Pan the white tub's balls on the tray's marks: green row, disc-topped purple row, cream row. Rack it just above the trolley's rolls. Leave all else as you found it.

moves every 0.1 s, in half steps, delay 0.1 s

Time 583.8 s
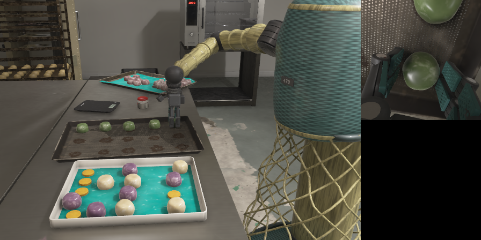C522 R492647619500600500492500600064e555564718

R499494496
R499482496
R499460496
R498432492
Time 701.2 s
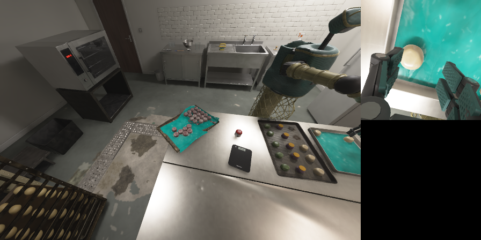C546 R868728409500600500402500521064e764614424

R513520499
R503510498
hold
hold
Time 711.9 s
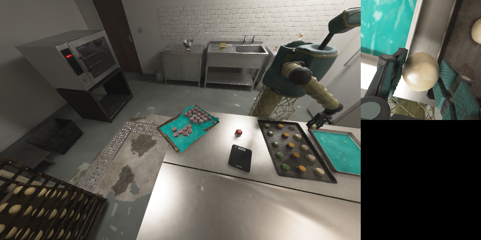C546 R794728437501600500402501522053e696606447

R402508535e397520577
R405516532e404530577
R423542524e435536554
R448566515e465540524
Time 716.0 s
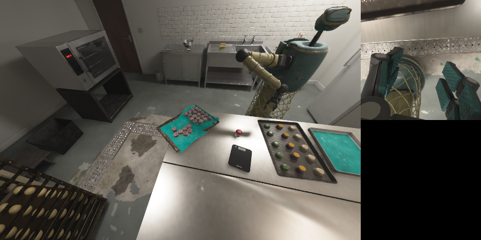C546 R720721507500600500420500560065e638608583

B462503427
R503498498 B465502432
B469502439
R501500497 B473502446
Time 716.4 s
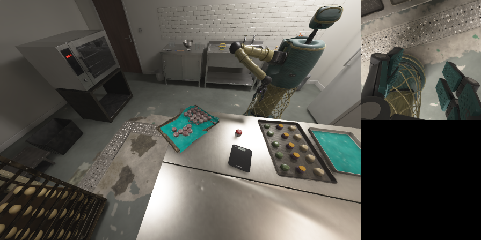C546 R708720545500600500434500575065e643608635

B477501455
B482501467
R501500494 B488501477
R501502494 B495501488
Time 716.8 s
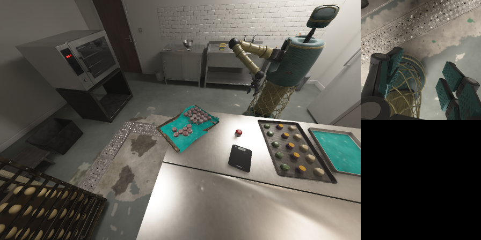C546 R704720568500600500444500583065e650608661

R501502494
hold
hold
R501498502
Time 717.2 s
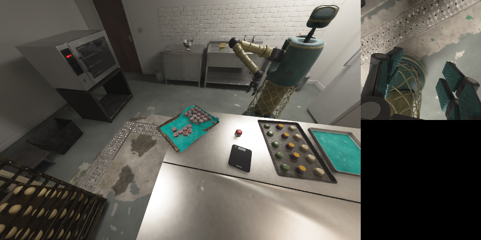C546 R704721569500600500445500584065e650608661

hold
hold
hold
hold
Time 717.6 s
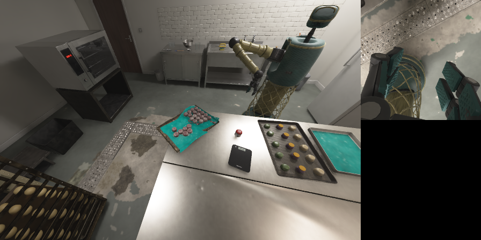C546 R703721569500600500445500584065e650608662

R507500489497502499500 B500500500
R514500470497506499494
R527500444494512499500
R539500422489518497491
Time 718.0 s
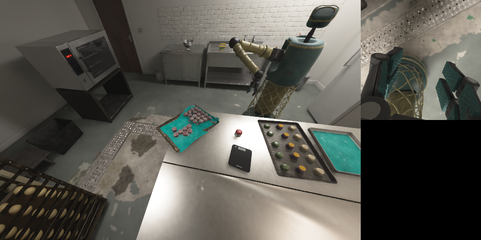C546 R705721565500600498448502585059e650606653

R545500409486522497500
R547500401486524497495e506496398
R549502397485524498500e510502393
R550502394485524498496e513502396
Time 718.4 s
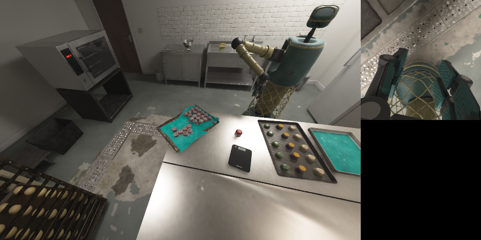C546 R715721545501599489463510592050e651604631

R551500396483524496500e517504401
R549500397483524496495e520508403
R549500397483524496500e522510406
R549502397485524498495e525514407
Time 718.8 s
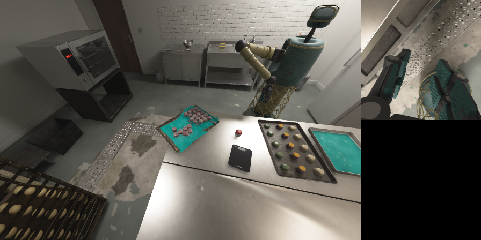C546 R726722523500598479480521596041e656605609

R548500395485524498500e530518407
R548500395483524496496e533522409
R549500397483524496500e536524413
R548502398485524498495e536524417
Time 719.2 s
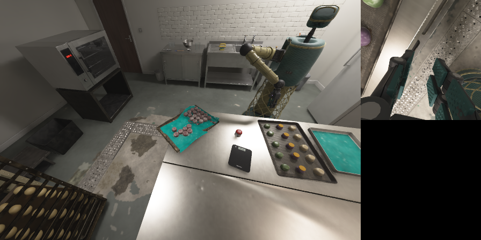C546 R737722500498595469498531595032e663609589

R540510408485524498500
R532522419485522498500
R521544435490514499500
R513562448
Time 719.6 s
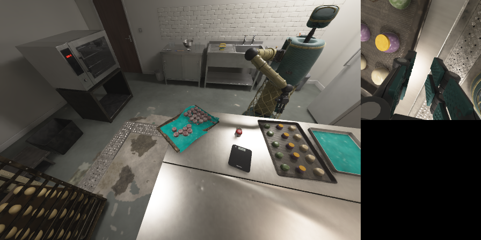C546 R745726482494592461514540591027e671616573

R502556466
R498538482
R497518495
hold
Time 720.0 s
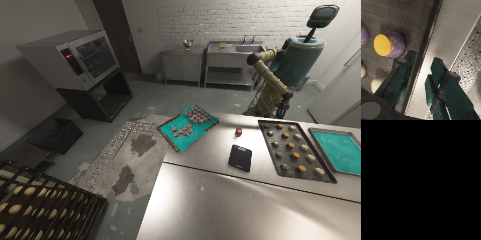C546 R746736475493592460515540590027e673623568

hold
hold
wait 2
R499498503
hold
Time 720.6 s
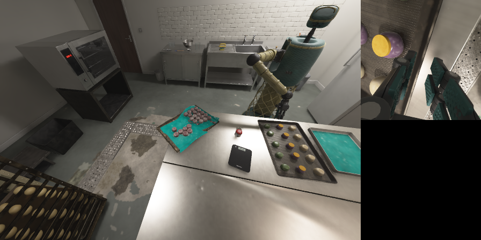C546 R746736475493591460514541590027e673623569

hold
hold
R501512494e500516496
R501524490
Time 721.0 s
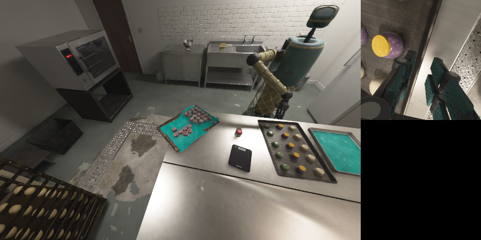C546 R745736475493591460514541590027e673624568

R501534486
R500538484
R499532487
R499522491500500500487
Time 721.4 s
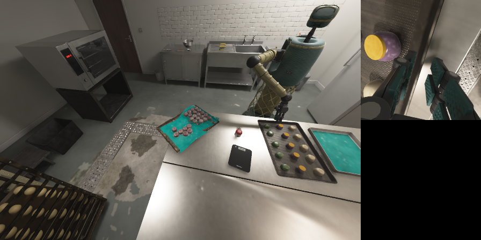C546 R745744472493591460515541590027e674629565

R500510496
hold
hold
R502498499499500498486
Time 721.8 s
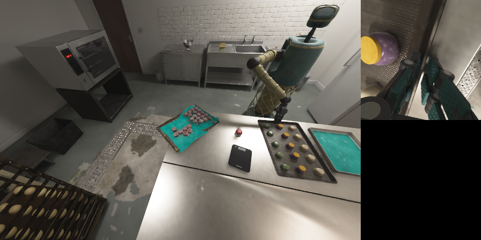C546 R745746471493591460514540590014e675630565

hold
R501500502500500500500
hold
hold
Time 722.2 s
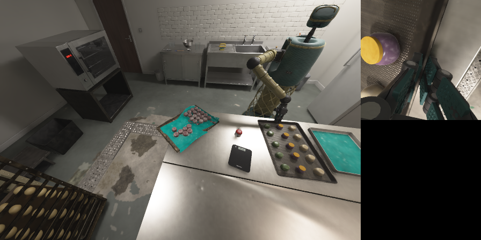C546 R745745471493591459514541590009e674630565

hold
R501500506
R501500513
R501500528
R499500540
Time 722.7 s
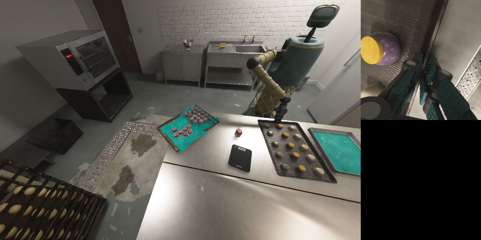C546 R745745472493591459514542590009e673630566

R497500556502498499500
R493498565e470498542
R493498572503498498500e469500545
R489498575503498498500e470498547
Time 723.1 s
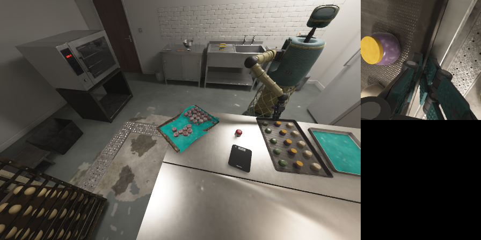C546 R744745482494591458513542590009e669630572

R488498576502496499500e469492549
R486498577502496499500e468494555
R482498574503496498500e471494556
R479498574504494500500e470492558
